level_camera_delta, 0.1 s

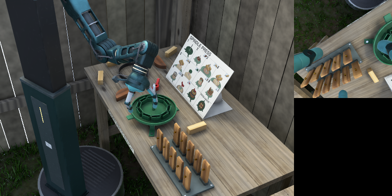R -33 996 1197, 0 100 0, 60 0 80, 110, tips 0 -47 152, 62 36 153, -62 36 153. Base. Camera 1302, 0 63 78, 100 -1 0

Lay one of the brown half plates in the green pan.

R501518515500506496501t500500500i500500500m500500500 B500500500
